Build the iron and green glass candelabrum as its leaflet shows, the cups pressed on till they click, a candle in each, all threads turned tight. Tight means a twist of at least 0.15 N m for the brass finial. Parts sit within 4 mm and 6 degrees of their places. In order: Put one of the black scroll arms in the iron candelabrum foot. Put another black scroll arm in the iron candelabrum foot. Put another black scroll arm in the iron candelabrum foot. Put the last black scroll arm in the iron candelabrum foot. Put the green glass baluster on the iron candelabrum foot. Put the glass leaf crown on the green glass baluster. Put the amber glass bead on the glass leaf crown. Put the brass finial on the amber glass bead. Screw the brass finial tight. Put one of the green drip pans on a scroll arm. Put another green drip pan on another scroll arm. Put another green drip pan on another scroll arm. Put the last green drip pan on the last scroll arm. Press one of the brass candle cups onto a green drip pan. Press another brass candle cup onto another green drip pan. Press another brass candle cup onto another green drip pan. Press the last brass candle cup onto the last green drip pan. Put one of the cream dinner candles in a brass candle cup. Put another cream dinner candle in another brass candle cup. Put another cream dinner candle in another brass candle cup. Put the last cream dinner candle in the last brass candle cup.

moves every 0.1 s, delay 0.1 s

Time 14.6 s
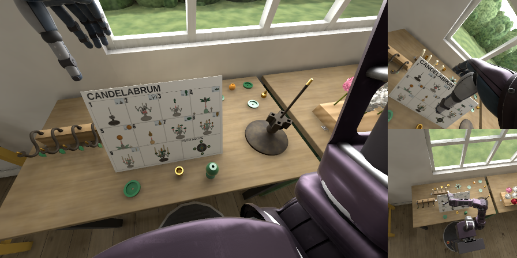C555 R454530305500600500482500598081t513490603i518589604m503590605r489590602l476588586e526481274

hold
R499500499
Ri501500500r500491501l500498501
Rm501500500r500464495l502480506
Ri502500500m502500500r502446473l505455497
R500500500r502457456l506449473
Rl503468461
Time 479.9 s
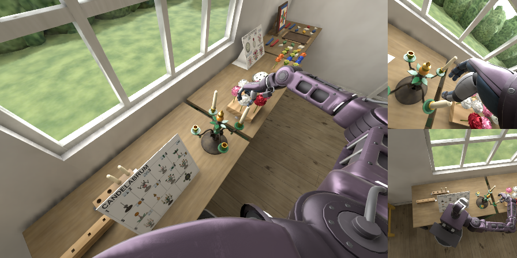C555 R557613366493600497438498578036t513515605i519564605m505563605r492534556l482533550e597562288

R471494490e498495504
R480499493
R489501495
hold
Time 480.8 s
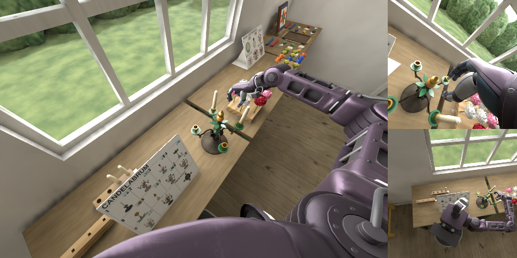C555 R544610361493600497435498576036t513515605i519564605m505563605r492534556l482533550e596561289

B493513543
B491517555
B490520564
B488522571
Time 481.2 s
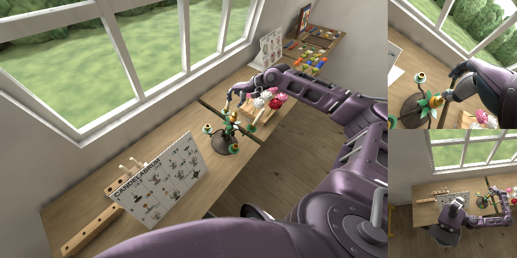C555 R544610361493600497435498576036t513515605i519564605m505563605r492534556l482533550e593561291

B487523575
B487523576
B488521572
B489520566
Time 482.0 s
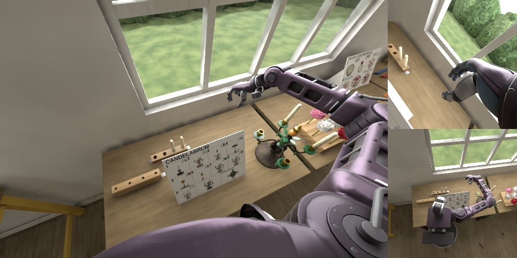C555 R545610362493600497435498576036t513515605i519564605m505563605r492534556l482533550e598561289

hold
hold
hold
hold
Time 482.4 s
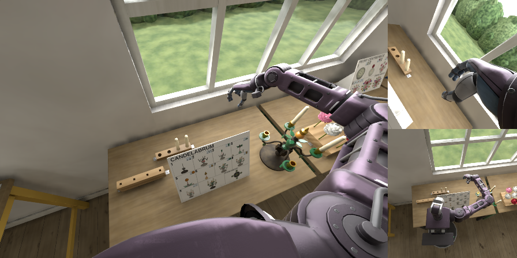C555 R545610362493600497435498576036t513515605i519564605m505563605r492534556l482533550e597561289

hold
hold
hold
hold
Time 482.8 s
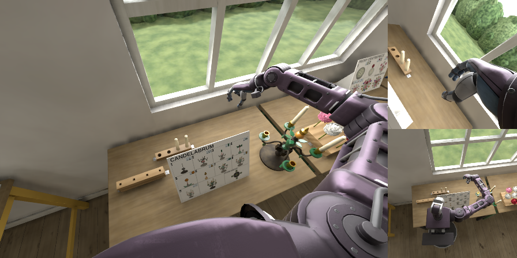C555 R544610362493600497435498576036t513515605i519564605m505563605r492534556l482533550e597561289

R491503498500499500500
R480508496500498500500
R467519494500495500500
R458529493499493500500
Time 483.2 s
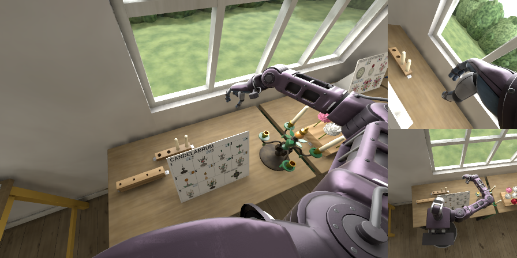C555 R541611361493600497434498575036t513515605i519564605m505563605r492534556l482533550e596561291

R451538493499491500500
R448542493499489500500
R447544492499488500500
R448545491500487500500e465524520
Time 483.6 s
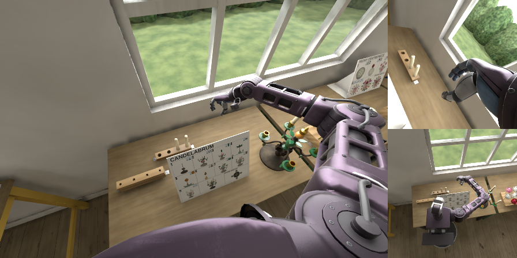C555 R524625359494600494426499567036t513515605i519564605m505563605r492534556l482533550e587569298

R448546491500487500500
R449546491500487500500
R452544492499489500500
R457541493499490500500
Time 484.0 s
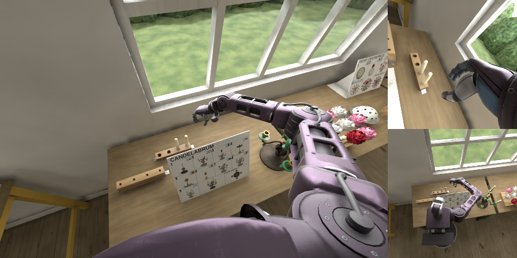C555 R507640357495600492417500555036t513515605i519564605m505563605r492534556l482533550e573578305

R465535494500493500500
R472529495500495500500
R481522496501497500500
R488515497501498500500
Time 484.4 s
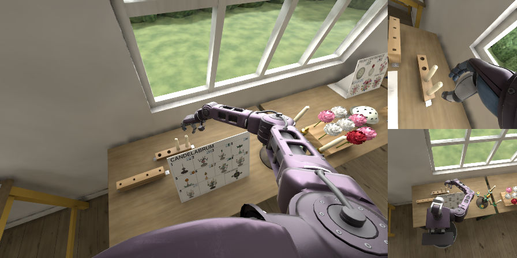C555 R491657354496599490410500544036t513515605i519564605m505563605r492534556l482533550e558588307

R495508498
hold
R499500499500500500500
hold
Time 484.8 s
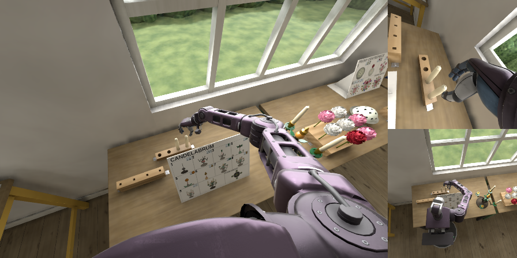C555 R488661354496599491409500543036t513515605i519564605m505563605r492534556l482533550e554591306

hold
hold
hold
R499507499
R498516499
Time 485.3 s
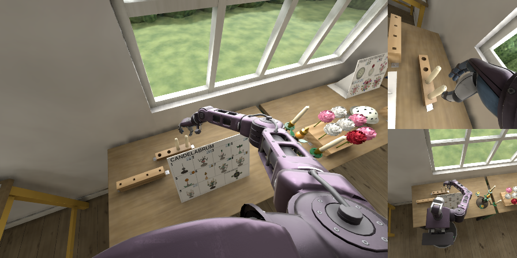C555 R488661354496599490409500542036t513515605i519564605m505563605r492534556l482533550e554591306

R497526500
R497531501
R497533500
R498531499
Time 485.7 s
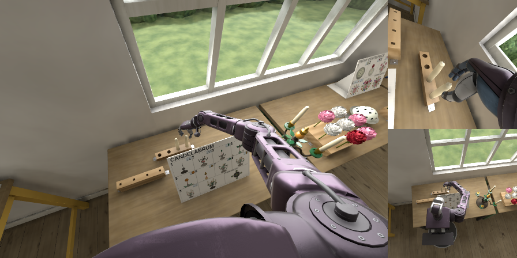C555 R487669354495599490409500542036t513515605i519564605m505563605r492534556l482533550e547596305

R499523499
R500517499
R500509499
hold
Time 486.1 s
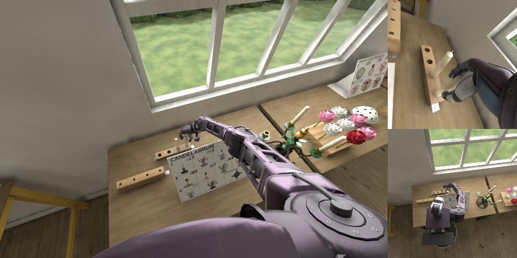C555 R487679354495599490409500542036t513515605i519564605m505563605r492534556l482533550e538601302

hold
hold
Rt501512500i499496501m498496501
Ri500496501
Ri500496501m498495501
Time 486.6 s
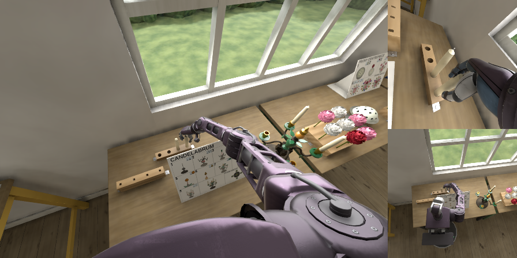C555 R487680354496599490409500542036t513515605i519564605m505563605r492534556l482533550e537601302

Ri500495501m499494500
Ri499495500m500494499
Ri499493499m500493499
Ri499492498m500493498
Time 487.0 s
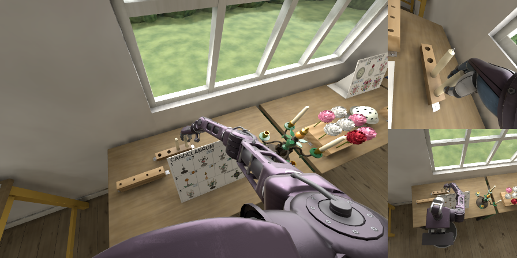C555 R487680354496599490409500543018t514527605i519558607m503556606r492534556l482533550e537601302

Rt500502499i499492498m500493498
Rt500505499i499492498m500493498
Rt500507498i500492497m501493497
Rt500509498i500492498m501493497
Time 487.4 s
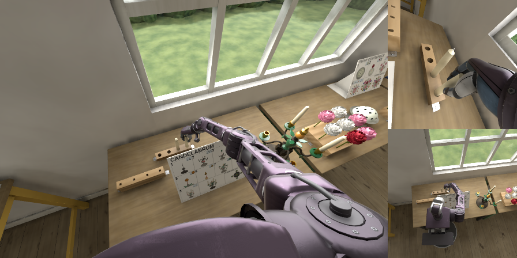C555 R487680354496599490410500543015t514524605i518552606m503550605r492534556l482533550e537601302

Rt499512497
Rt499515496
R499497499
R499492499
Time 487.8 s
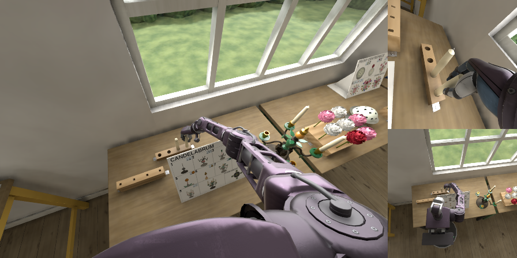C555 R487680354496599490410500543014t513523605i519550606m503548605r492534556l482533550e537601302

R499488500
R499486499
R499484499e516490506
R499482498
